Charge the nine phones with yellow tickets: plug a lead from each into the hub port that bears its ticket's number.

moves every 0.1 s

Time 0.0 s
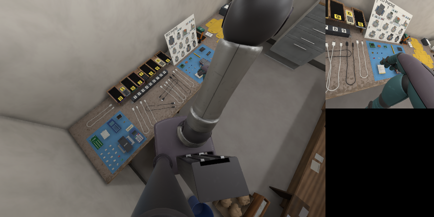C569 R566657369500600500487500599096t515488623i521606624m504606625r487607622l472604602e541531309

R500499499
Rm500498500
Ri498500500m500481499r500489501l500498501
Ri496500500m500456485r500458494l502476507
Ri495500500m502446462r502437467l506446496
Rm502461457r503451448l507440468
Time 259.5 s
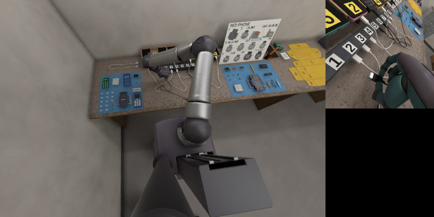C569 R500685393500600500598500520003t518535606i520562608m507545562r490543556l478542551e541587354

R481523525501508501500
R491517521502505501500
R497510515
R499505509
hold
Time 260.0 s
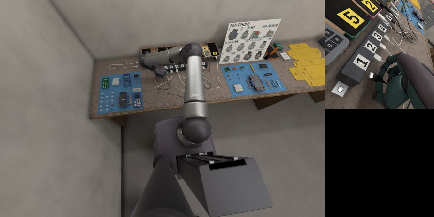C569 R494692401500600501599500513003t518535606i520562608m507545562r490543556l478542551e533595357

hold
hold
hold
Rt502511495
hold
R502498499
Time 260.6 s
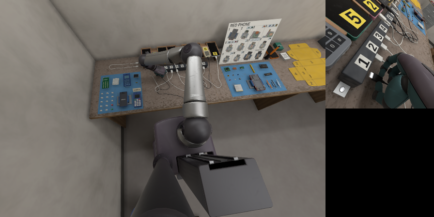C569 R494693402500600502599500513003t518535606i520561607m507545562r490543556l478542551e533596357

hold
hold
hold
R501500500500502499500
R501500501499504499500
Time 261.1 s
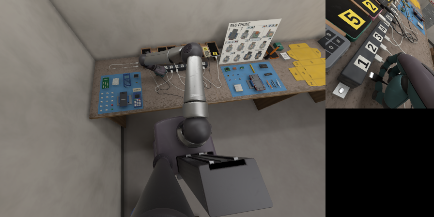C569 R495692402500600502599500513003t519535606i520561607m507545562r490543556l478542551e533596357

R501500502498505498500
R502500503498505498500
R502500503499504498500
R501500503
R500499503
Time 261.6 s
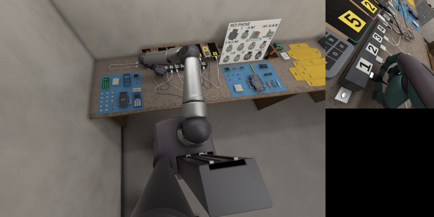C569 R495693403502600500600498507003t519535606i520561607m507545562r490543556l478542551e531598357

hold
R501499502
R501499502500500499500
R500500503500500498500
R500499505
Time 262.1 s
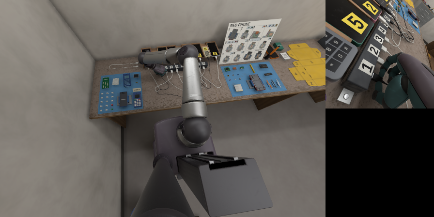C569 R495693404504600499600496506003t518535606i520561607m507545562r490543556l478542551e529598357

R500499506501500498500
R500499507501500498500
R500500506
hold
Rt504511495i500488493
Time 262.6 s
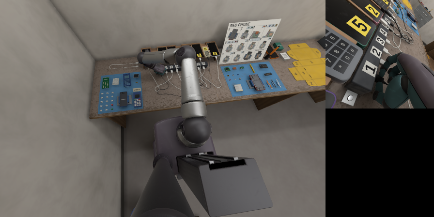C569 R495693406506600500600494506003t517535606i520562607m507545562r490543556l478542551e527600357

hold
R501499501
hold
Rt504518489i504483489m500500501l500500501
R501499503t505523485i505479485
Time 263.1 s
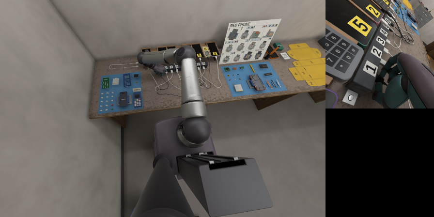C569 R494693407506600500600494507004t518534607i518561607m507545563r490543556l478542551e527600357

R501499504
R501499506t505524484i505478485l501500500
Rm500500499
R501498506
hold
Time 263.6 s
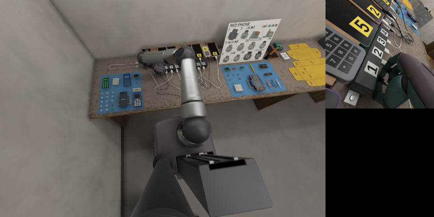C569 R494693407506600500600494506004t518535607i518561607m507545563r490543556l478542551e526600358

R502498504
hold
hold
R501499501t504519489i504482489
R501499499t501507497i501493497
R503500499t500499500i500501500
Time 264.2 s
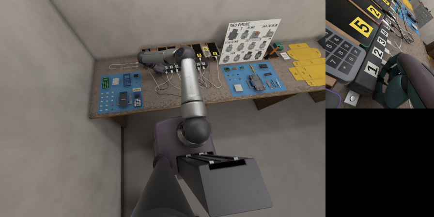C569 R494693408506600500600494506004t518535607i518561608m507545562r490543556l478542551e526600358

R504500499t500497500i500503500
Rt500496500i499504500
R503499498i500502500
R503499494500498502500
R503499489500496503500
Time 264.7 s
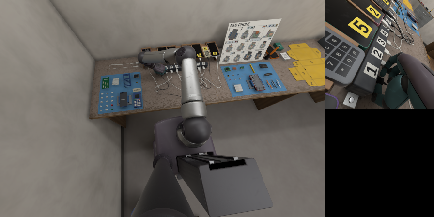C569 R495693407506600500600494506009t518531607i518565608m507545562r490543556l478542551e527600357

R504500485500495505500
R504500484500495505500
R503500488500496504500m500499502r500499501l500499501
Rt500499500m500499506r500497503l500500503
Rr500498506l500499504
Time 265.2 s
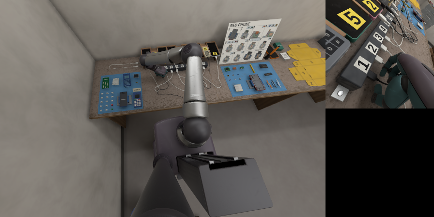C569 R496693402500600500599500513009t518530607i518565608m507544565r490541557l478541552e533596357

Rt500505499i500495500m499499509r500499509l501498507
Rt500505500
Ri500495500
Ri501495500
Rt500501500i501495500m500501501
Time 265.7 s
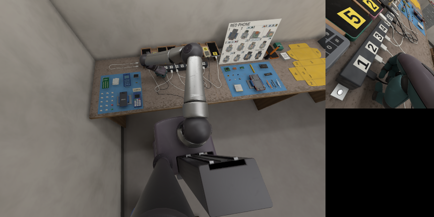C569 R496693402500600500599500513001t518535607i518559608m506543574r490540566l479539559e533596357

Rt500501500i501495500
Rt500502500i500495500
Rt500503500i500495500
Rt500503500i501495499
Rt500504500i501495499
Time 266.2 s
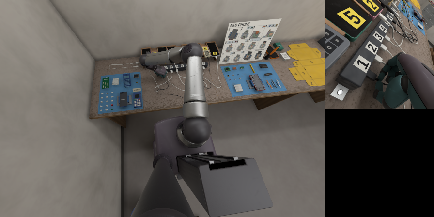C569 R496693402500600500599500513000t518537607i519552608m506544574r490540566l479539559e533596357

Rt500505499i501495498
Rt500506499i500498499
Rt500505496i501495496m500500499r500500499
Rt501510494i502490493m500500497r500500497l500500497
R501499500t502514491i503486490l501500497
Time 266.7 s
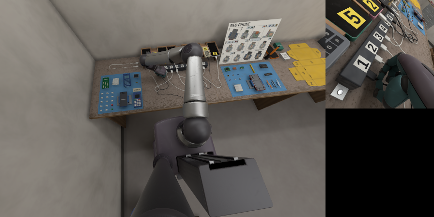C569 R496693402500600500599500513000t518539607i519551608m506544573r490540565l478540559e533596357

R501498502t501513492m500500497r500500497
R500497504m500500497r500500497l501501498
R500496506t501512493m500500497l501500498
R499496508m500500497r500500497l500500498
R499496508m500500497l500500498
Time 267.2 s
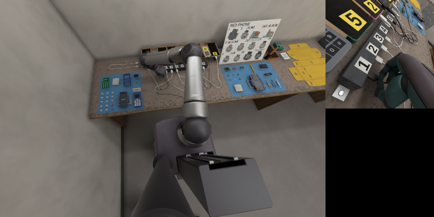C569 R496693403500600500599500513000t516540606i519550608m506544568r490540561l479540555e533596357

R499497508m500500497r500501497l500500498
R500498508m500500497l500501498
R500500507t503513492m500500497r500501498l500501498
Rm500501498r500501498
Rl500501499
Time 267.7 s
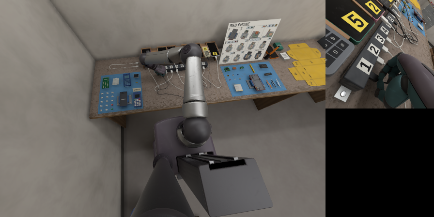C568 R495693404500600500599500513000t516540607i519551609m506544563r490541557l478541552e532597358

Rm500501499r500501499
Rr500502499
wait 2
R500499501t503511493i502489492m500500501r499500501
R501499498t503502497i501498496m500498503r500498504l500500502
R501499497t502492501i499510499m500499506r500498507l501497505
R500499498t502489500i498513499m500499507r500498508l501497507
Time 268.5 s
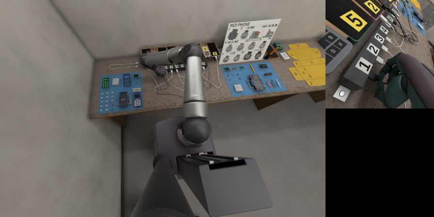C569 R495693403500600501599500513000t516538606i519554607m506544566r490541560l478541553e533596357

Rt502488501i498513501
R499498497t500494499i499506500l500500503
R500493498t500499499i500501500m500500504r500500502
R501487497500501500500r500500501
R506477492500504500500e510489498
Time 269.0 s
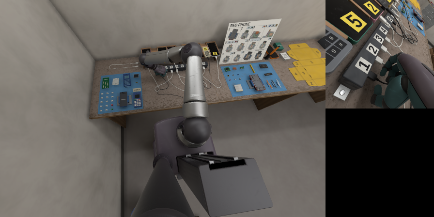C569 R495691403500600500599500513011t518529606i518566608m506543573r490540566l478539559e533595357

R512470484500510500500
R522468473499521500500
R531471464499531500500
R534479461499537500500
R533487462500540500500
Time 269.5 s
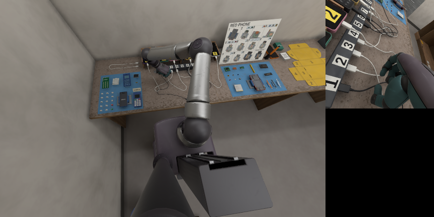C569 R503680393500600500599500484011t518529606i518565608m506543574r490540566l478539559e543588355

R531494465500541500500
R529499467500542500500
R528501468499542500500
R527501469499542500500
R527501469499542500500
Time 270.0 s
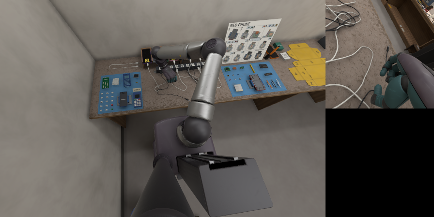C569 R515679379500600501574500432011t518529606i518565608m506543574r490540566l478539559e556587352

R527501469499542500500
R527501469499542500500e545500482
R526502469500542501500
R526502469500541501500
R526502470500541500500
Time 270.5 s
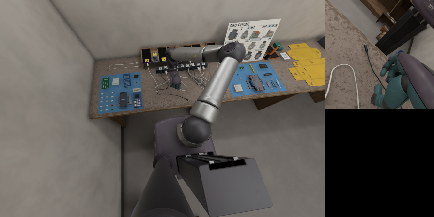C569 R525680367500600500524500403011t518529606i518565608m506543574r490540566l478539559e574586344

R526501470499541500500
R527501470499542500500
R527502469500542500500
R527505469500540500500
R526513471500532501500
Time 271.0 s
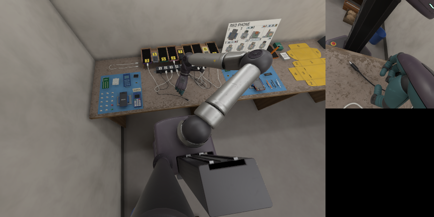C569 R536682355501600500466500406011t518529606i518565608m506543574r490540566l478539559e591582329

R524521475500522501500
R519524482500512501500
R513522487
R507514493500502500500
hold
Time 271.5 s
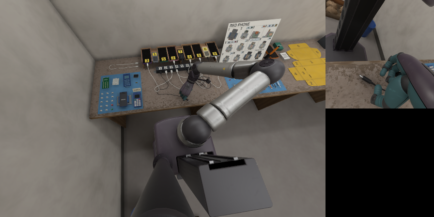C569 R543690348499600500448500414011t518529606i518565608m506543574r490540566l478539559e599585321

R501502498
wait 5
R499500499
hold
hold
R502506497
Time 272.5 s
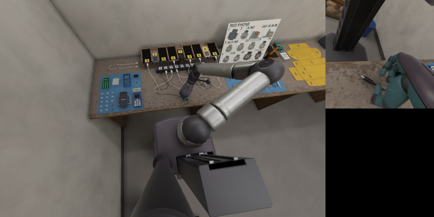C569 R543691348500600500448500415011t518529606i518565608m506543574r490540566l478539559e599585321

R505512494
R506516494e505514499
R505516495e504513500
R502514497
R501511498
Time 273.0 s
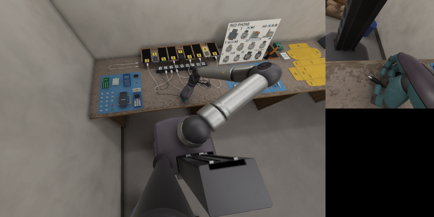C569 R545696346500600500448500415011t518529606i518565608m506543574r490540566l478539559e601589321

R500509499
R500508499
hold
R500504500
Rt500504501i500496501
hold
